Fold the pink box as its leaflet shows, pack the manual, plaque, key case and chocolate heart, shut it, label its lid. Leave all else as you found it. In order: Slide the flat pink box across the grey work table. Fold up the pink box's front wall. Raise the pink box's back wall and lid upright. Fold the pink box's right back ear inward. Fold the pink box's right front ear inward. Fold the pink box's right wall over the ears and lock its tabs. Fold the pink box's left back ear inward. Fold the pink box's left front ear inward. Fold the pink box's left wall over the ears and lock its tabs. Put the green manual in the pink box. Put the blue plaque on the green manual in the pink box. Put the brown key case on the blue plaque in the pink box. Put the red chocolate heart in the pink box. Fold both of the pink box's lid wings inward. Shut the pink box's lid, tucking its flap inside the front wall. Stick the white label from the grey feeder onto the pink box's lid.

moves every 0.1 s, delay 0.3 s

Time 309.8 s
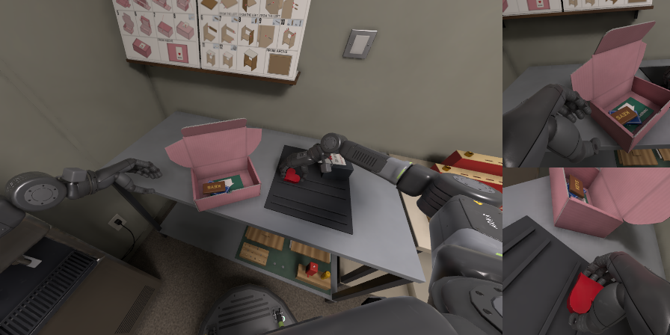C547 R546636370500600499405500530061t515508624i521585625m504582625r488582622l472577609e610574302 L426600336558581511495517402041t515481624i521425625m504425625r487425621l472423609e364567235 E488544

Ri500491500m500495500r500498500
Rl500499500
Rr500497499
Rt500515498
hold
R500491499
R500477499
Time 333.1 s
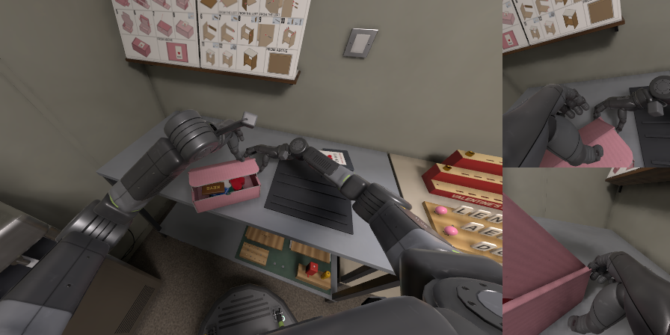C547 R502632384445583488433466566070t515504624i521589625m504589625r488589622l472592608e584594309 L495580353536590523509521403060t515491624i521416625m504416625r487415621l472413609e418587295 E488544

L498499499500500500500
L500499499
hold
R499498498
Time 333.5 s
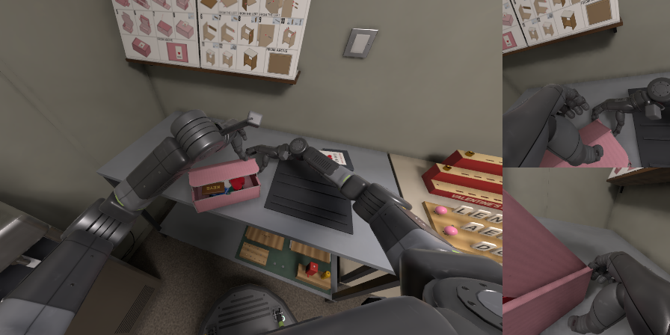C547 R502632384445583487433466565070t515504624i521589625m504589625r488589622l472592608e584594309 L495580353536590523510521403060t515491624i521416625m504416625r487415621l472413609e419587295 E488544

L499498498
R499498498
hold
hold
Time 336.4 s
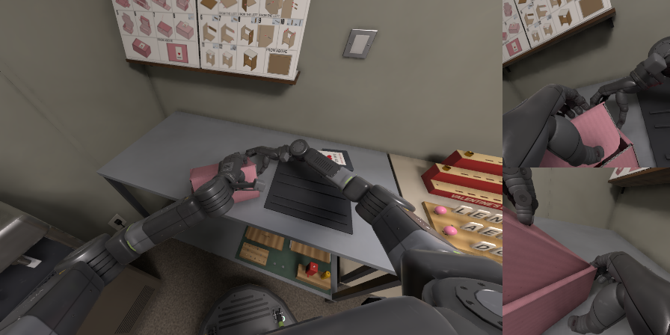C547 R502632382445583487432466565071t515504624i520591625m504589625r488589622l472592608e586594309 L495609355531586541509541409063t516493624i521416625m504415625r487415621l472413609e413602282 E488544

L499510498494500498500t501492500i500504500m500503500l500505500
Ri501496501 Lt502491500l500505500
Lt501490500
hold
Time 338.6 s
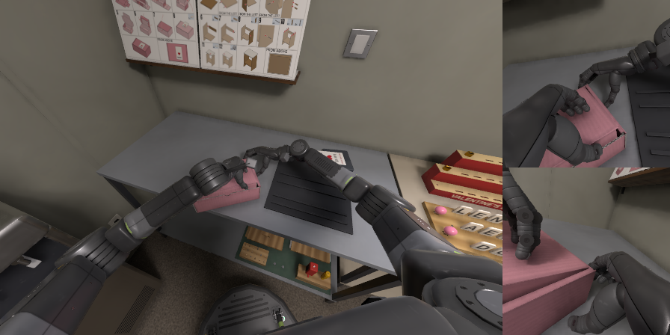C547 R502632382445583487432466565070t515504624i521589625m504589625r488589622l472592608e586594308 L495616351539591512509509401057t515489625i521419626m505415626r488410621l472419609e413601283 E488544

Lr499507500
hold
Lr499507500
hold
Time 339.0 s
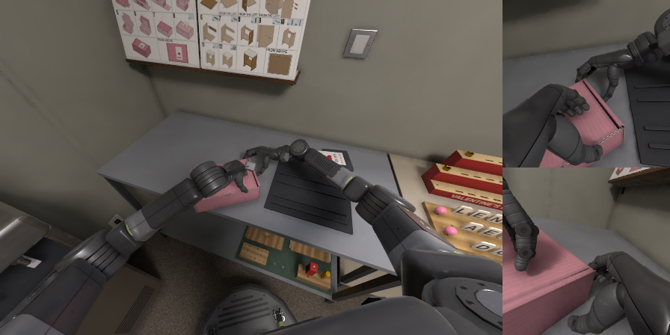C547 R502632382445583487432466565070t515504624i521589625m504589625r488589622l472592608e586594308 L495618351540591509509506401060t515491625i521416626m505416626r488413621l472413609e413602282 E488544

R501498500t500503500i500497500m500497500r500498500l500497501 L500500497t500498500i500502500m499503500r499505500l500503500
R506493506t500508500i500491500m500492500r500492500l500492501 L500489497t500496500i500504500m499505500r499506500l500505500
R514486513t500512500i500488500m500488500r500488500l500488501 L499477497499501500500m500506500l500505500e498488509
R523474514t500512500i500488500m500488500r500488500l500489500 L492472500500507501500t500496500i500504500r500505500l500504500
R531464510500499499500t500511500i500488500m500488500r500488500l500490499 L483480501500513503500t500496500i500504500r500504500
R534460504500497494500t500509500i500495500m500495500r500495500l500497500 L476490502500517504500t501500500i500501500
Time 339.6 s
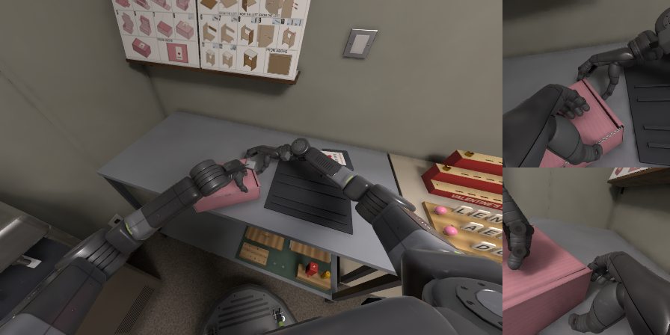C547 R504631384445583487432465565060t515509624i521584625m504584625r488585622l472586610e586594309 L495616350540591508509505401055t515489625i521419626m504419626r487418621l472417609e413601283 E488544

R532461500500494490500t500502500i500495500m500495500r500495500l500496500 L474496502500518505500t501494499i500504499m500503499
R528468497499491486500t500503500i500498500l500497500e510467511 L473500503500519505500t500498500i500501500m500501500
R524474495499489483500i500497500m500498500 L474501503500520505500t500495499i500503499m500502499
R522478494499488482500t500510498i500494499m500497499 L473501503501520504500t500501500i500499500m500499500
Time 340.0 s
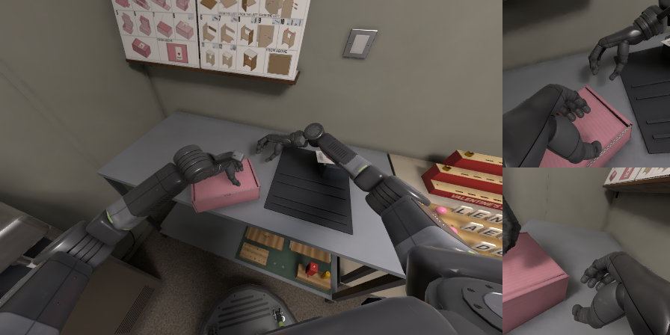C547 R518616387452586485428470562035t515522625i521572625m504572625r488573622l472576609e592584311 L487610351536593501488505401048t515485624i521422625m504423626r487422621l472420609e405593284 E488544

R523480493499487482500t500502500i500499500m499500500 L473500502501519505500t500501500
R527483495500488482500i500501500 L474501502501519505500
R532487497500488482500t500496501 L475501502500519505500
R538492500501488482500i500502500m500501500 L474501503500519505500
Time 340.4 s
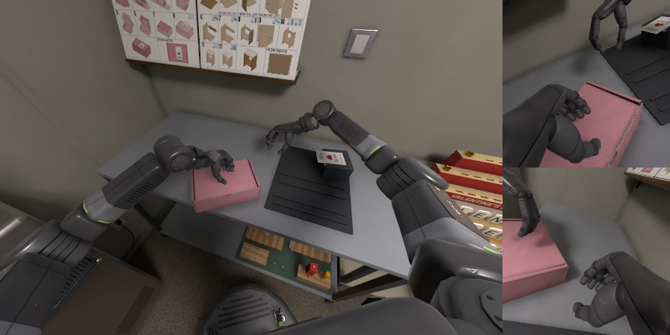C547 R527608385472594479416487552027t515526624i521567625m504569625r488571622l472572609e593575314 L478611352530595493465504407043t515482624i521424625m504424625r487422621l472420609e399589283 E488544

R541496501502488482500 L474501502500520505500
R543499502503488482500 L474501502500520505500
R544500502504488482500 L474501502501520505500
R544502501505488483500 L474501502501519505500
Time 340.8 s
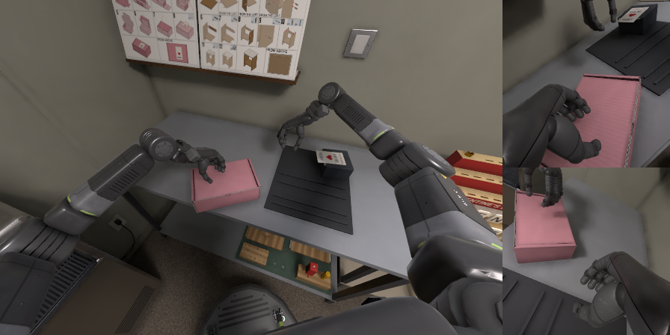C547 R544605384502597477407511536031t515524625i521570625m504570625r488571622l472572609e592565318 L467612353519597486439501421045t515483624i521423625m504423625r487422621l472420609e394584282 E488544

R543502501505488483500e506489498 L474501501501519505500
R544504501505488483500e508490496 L475501501500519505500
R541503501506489484500 L477501501500519505500
R527502500504492490500 L484500501500513504500
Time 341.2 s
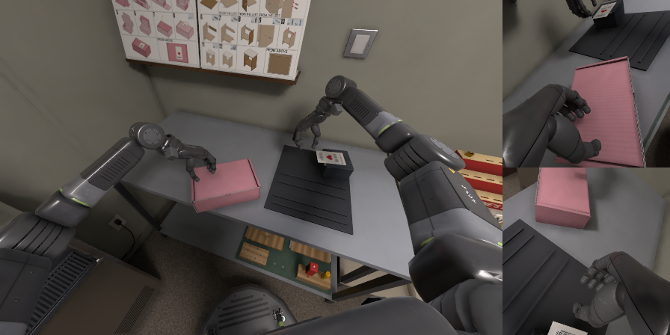C547 R562606385528595485407531522031t515524625i521570625m504570625r488571622l472572609e594561318 L456613354508598484420497440045t515483624i521423625m504423625r487422621l472420609e394581284 E488544

hold
R500498499500499499500
hold
hold
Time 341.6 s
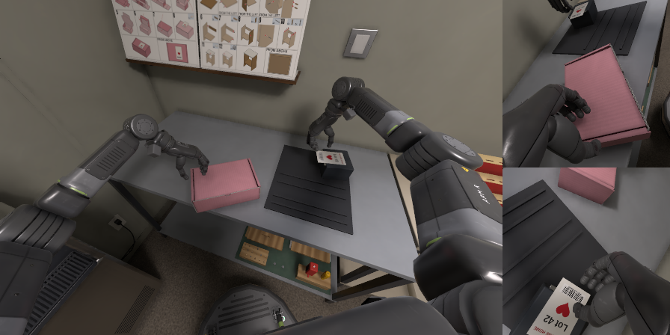C547 R574607386543590494411543514031t515524625i521570625m504570625r488571622l472572609e596559316 L450613355501599483411493455045t515483624i521423625m504423625r487422621l472420609e395578286 E488544

hold
hold
L499500499
hold
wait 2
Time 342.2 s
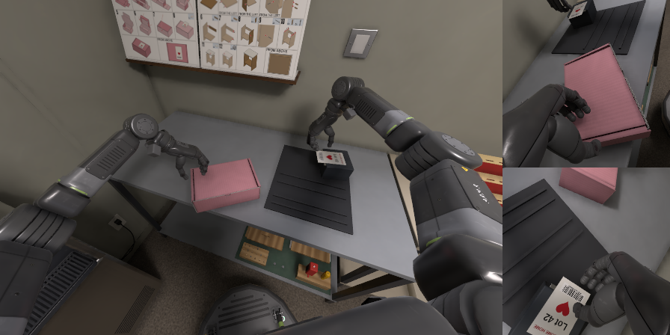C547 R574606386543590494411544513031t515524625i521570625m504570625r488571622l472572609e596559316 L450613355500598483411492455045t515483624i521423625m504423625r487422621l472420609e395578286 E488544

R499515499
R499530500
R501535500
R503527500
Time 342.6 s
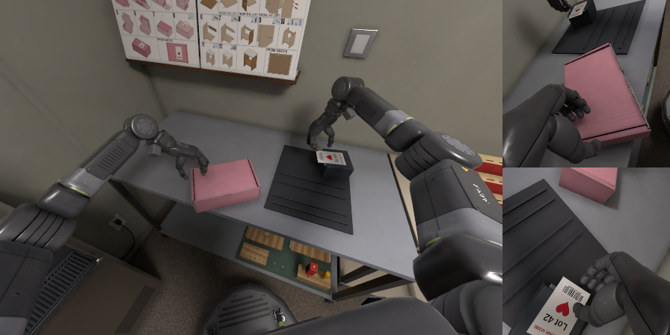C547 R574607386543590494411544513031t515524625i521570625m504570625r488571622l472572609e596559316 L450613355500598483411492455045t515483624i521423625m504423625r487422621l472420609e395578286 E488544

R508516498
R512506496
R511499497
hold
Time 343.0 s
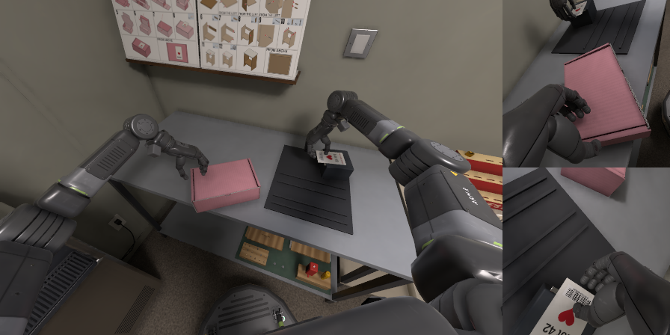C547 R575619387543590493411544513031t515524625i521570625m504570625r488571622l472572609e596564316 L450613355500598483411492455045t515483624i521423625m504423625r487422621l472420609e395578286 E488544

hold
hold
hold
hold
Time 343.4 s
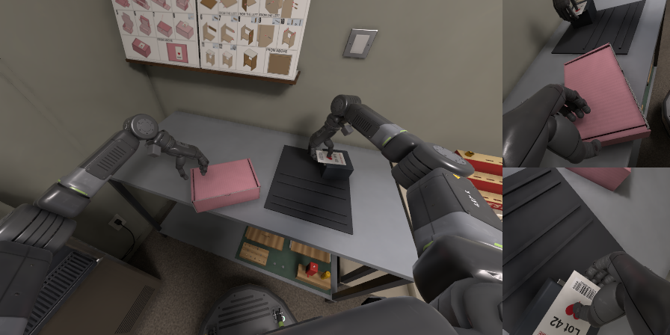C547 R578620386543590494411543513031t515524625i521570625m504570625r488571622l472572609e597565315 L450613355500599483411492455045t515483624i521423625m504423625r487422621l472420609e395578286 E488544

R499497498t500503500i500498500m500498500r500497500l500497500
R499495498t500506500i500496500m500495500r500495500l500495500
R499494499i500496500r500495500l500495500
R499495499t500505500i500496500m500495500r500494500l501500500
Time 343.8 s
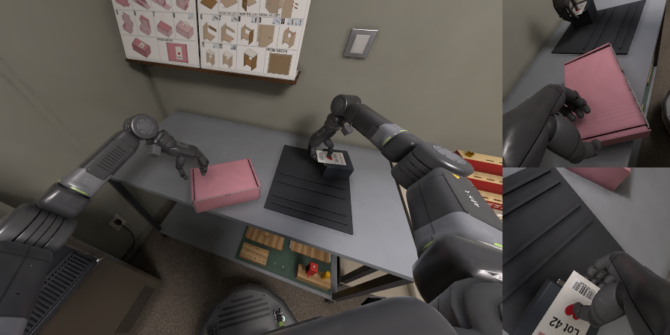C547 R578620386543590493411544513031t515524625i521570625m504570625r488571622l472572609e597564315 L450613355500598483411492455045t515483624i521423625m504423625r487422621l472420609e395578286 E488544

R499497499t500504500i500496500m500495500r500494500
R498497499t500504500i500496500m500495500r500494500l500502500
R498497499t500505500i500496500m500495500r500494500
R497497499t500505500i500496500m500495500r500494500
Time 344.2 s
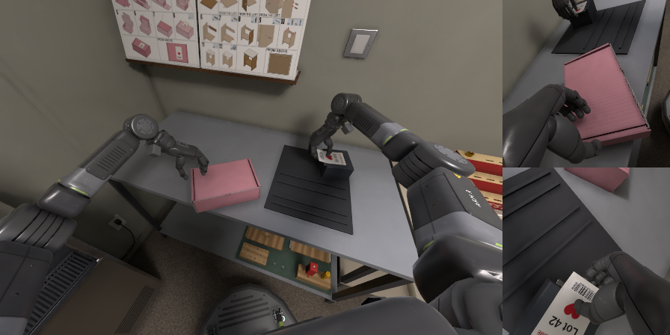C547 R578619386543590494411544513021t515529625i521566625m504565625r488565622l472568609e597564315 L450613355500598483411492455045t515483624i521423625m504423625r487422621l472420609e395578286 E488544

Rt500505500i500496500m500495500r500494500
R498496499t500505500i500495500m500495500r500494500
R501489498t499505500i500495500m500495500r500495500
R504481498t499505500i500495500m500495500
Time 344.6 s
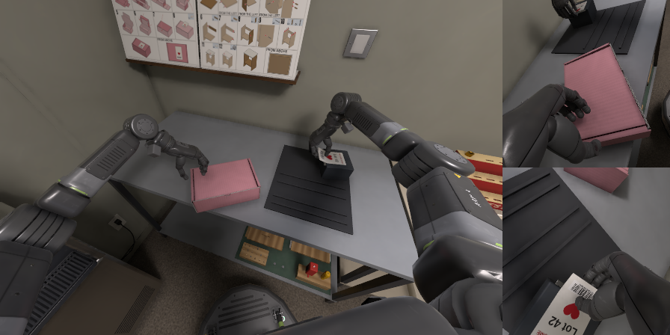C547 R578618386543590494411544513009t516535625i521560625m504558625r488557622l472570609e597564315 L450613355500598483411492455045t515483624i521423625m504423625r487422621l472420609e395578286 E488544

R509475497t500505500i500495500m500496500
R511471497t500502500i500495500
R514469496t501508497i500498499m500498498r500497499l500499500
R516468496t501514494i499496497m501496497e506483498
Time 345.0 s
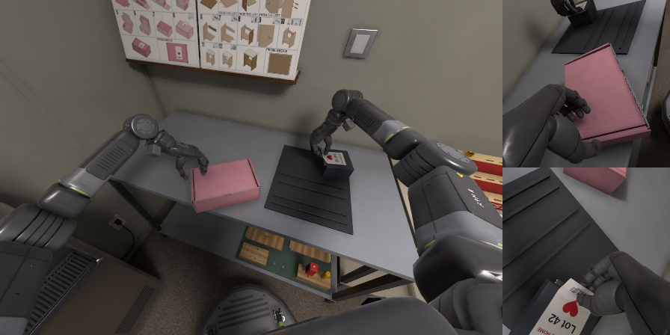C547 R579614386543590493411544513000t515540625i521555625m504554626r488551622l472570609e598562315 L450613355500598483411492455045t515483624i521423625m504423625r487422621l472420609e395578286 E488544

R519466496t502519492i499493496m501495497
R522465496500501499500t502517493l501499500
R523464495t501515494i499490496
R522466495
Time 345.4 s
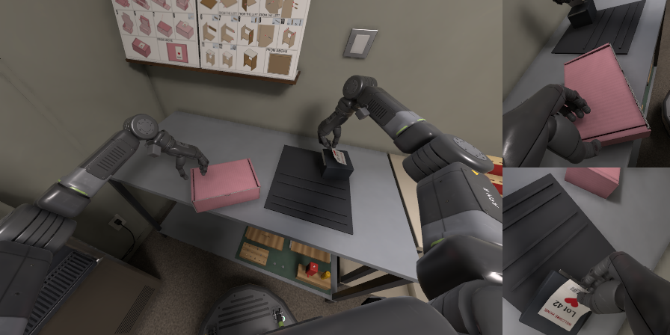C547 R584602385543590494411543513000t515543624i521554625m504553625r488549621l472570609e601556313 L450613355500598483411492455045t515483624i521423625m504423625r487422621l472420609e395578286 E488544

R515477496l500499500
R506490498
hold
hold
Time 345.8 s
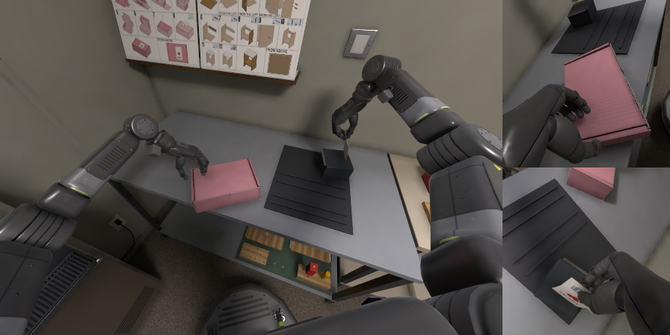C547 R593591384543590493411544514000t515543624i520554625m504553625r488548621l473569609e602551313 L450613355500598483411492455045t515483624i521423625m504423625r487422621l472420609e395578286 E488544

hold
hold
R483498494501492499500
R467499489501484497500
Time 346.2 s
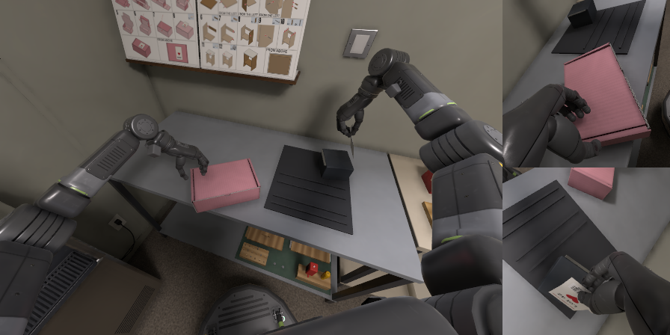C547 R594589384544590493411544514000t515543624i520554625m504553625r488548621l473568609e602550313 L449614355500598483411492455045t515483624i521423625m504423625r487422621l472420609e395578286 E488544

R457499486501479496500
R457499486501479497500
R457499486501479497500e495501504
R458500486501479497500e494500504
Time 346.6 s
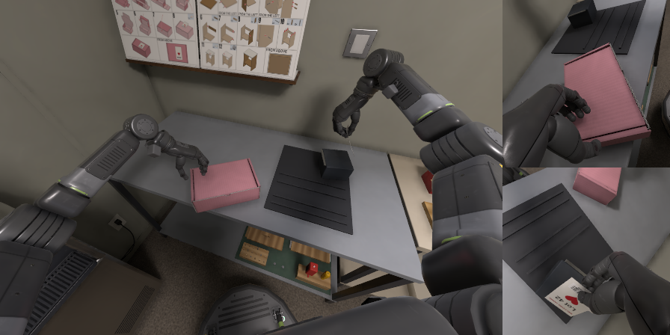C547 R588589382545589498411545506000t515543624i520554625m504553625r488548621l473568609e602551312 L449613355500598483411492455045t515483624i521423625m504423625r487422621l472420609e395578286 E488544

R459500486501480497500
R459499486501480497500
R458500486501479497500
R458500487501479497500
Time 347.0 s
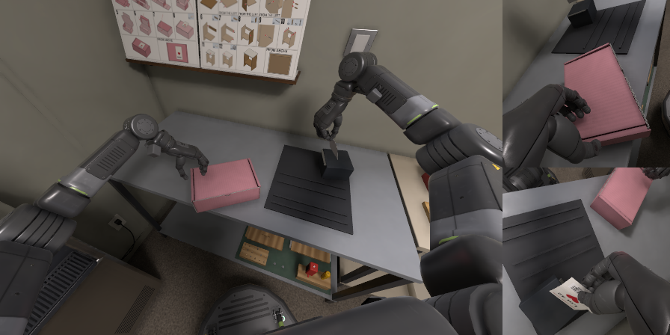C547 R570589377548586515417551478000t515543624i520554625m504553625r488548621l473568609e601552314 L450613355500598483411492455045t515483624i521423625m504423625r487422621l472420609e395578286 E488544

R458500487501480497500
R459499487501480497500
R460499486501479497500
R461500487502479497500e481498510
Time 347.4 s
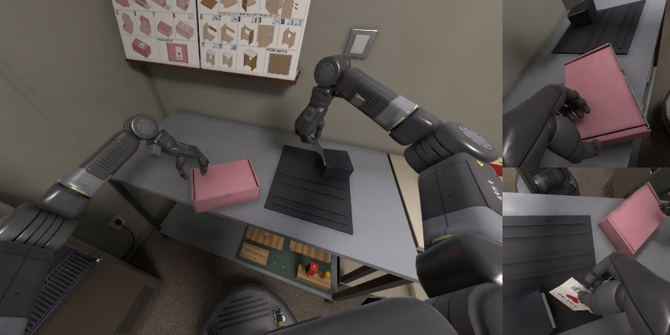C547 R554589373546584530428555457000t515543624i520554625m504553625r488548621l473568609e595553317 L450613355500598483411492455045t515483624i521423625m504423625r487422621l472420609e395578286 E488544

R462501487503479497500e482496509
R463501488503480498500e482498508
R465501488503480499500
R465501488503480500500
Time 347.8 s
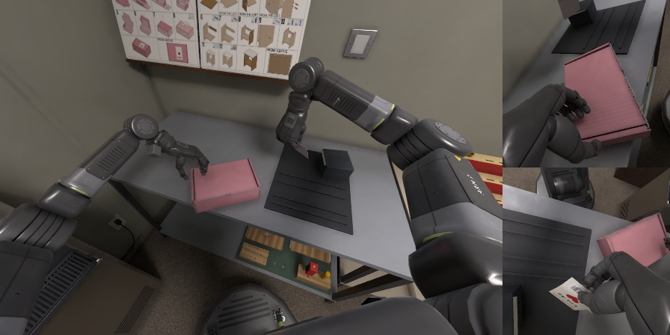C547 R538589369539581544445559440000t515543624i520554625m504553625r488548621l473568609e588553321 L450613355500598483411492455045t515483624i521423625m504423625r487422621l472420609e395578286 E488544

R466502488503479500500
R466502489503479499500
R466502489503479499500
R466501489504479499500
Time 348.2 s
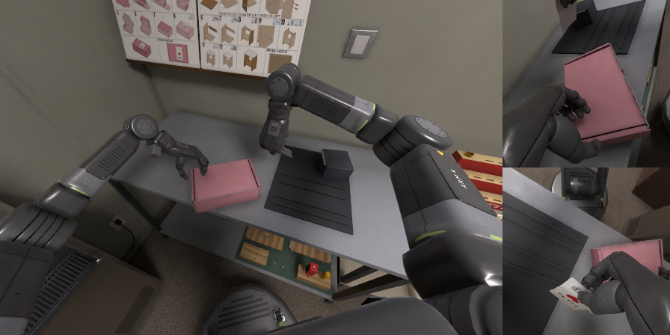C547 R524590366526578556465562430000t515543624i520554625m504553625r488548621l473568609e581553324 L450614355500598483411492455045t515483624i521423625m504423625r487422621l472420609e395578286 E488544

R466501488504479500500
R467501489504480500500
R467502489503480499500
R467502490503480499500
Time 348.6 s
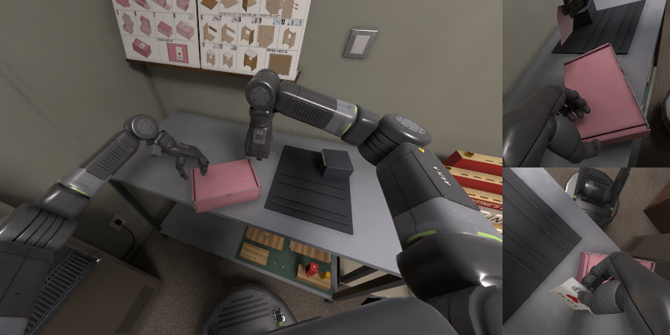C547 R510591362510575565487566426000t515543624i520554625m504553625r488548621l473568609e574554327 L450614355500598483411492455045t515483624i521423625m504423625r487422621l472420609e396578286 E488544

R465504489503480499500t501514494l500499500
R464506489503482500500e477500503
R465512489502488500500
R470514491501494500500
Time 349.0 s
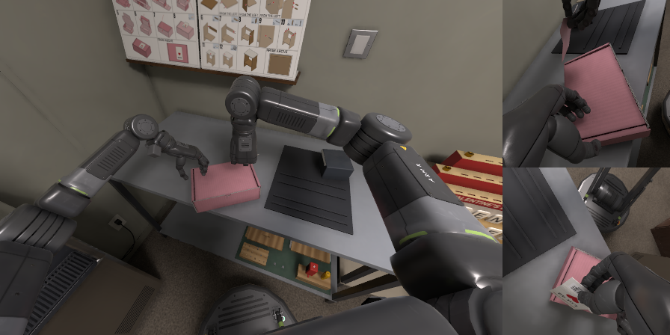C547 R497592359494573569505569428000t515543624i520554625m504553625r488548621l473568609e567554328 L450614355500598483411492455045t515483624i521423625m504423625r487422621l472420609e396578286 E488544

R482511494
R493504497
hold
hold
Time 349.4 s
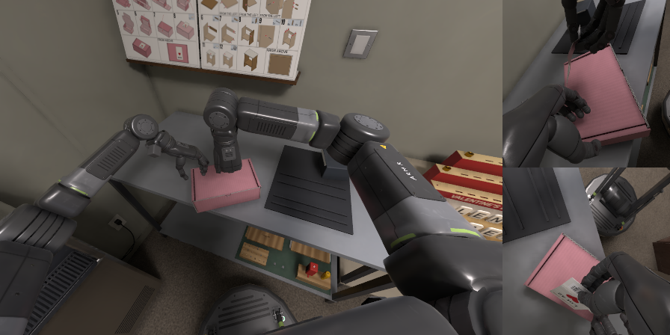C547 R482597355482571568518571432000t515543624i520554625m504553625r488548621l472567609e556556329 L450614355500598483411492455045t515483624i521423625m504423625r487422621l472420609e396578286 E488544

hold
hold
hold
R502499500
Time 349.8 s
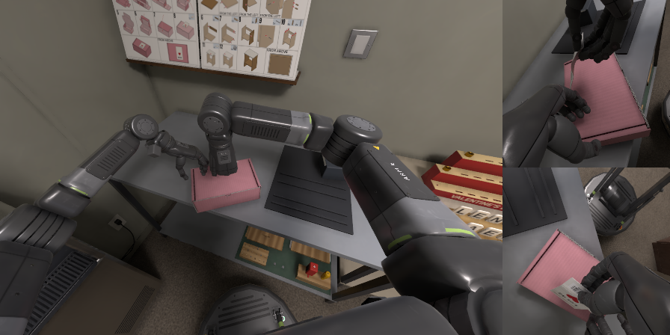C547 R481598355482571568518571432000t515543624i520554625m504553625r488548621l472567609e556556329 L450614355500599483411493455045t515483624i521423625m504423625r487422621l472420609e396578286 E488544

hold
hold
hold
R501507501504498498500
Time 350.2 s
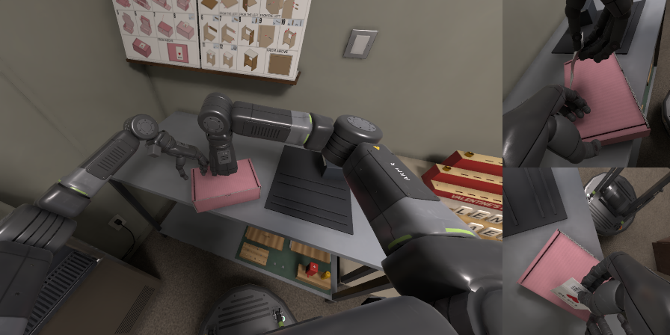C547 R481598355482571568518571432000t515543624i520554625m504553625r488548621l472567609e556556329 L450614355500598483411493455045t515483624i521423625m504423625r487422621l472420609e396578286 E488544

R502516502507496497500
R502520502508496496500
R502518501506497497500t501513495l500499500 L502499500
R502517498501498498500 L512499503
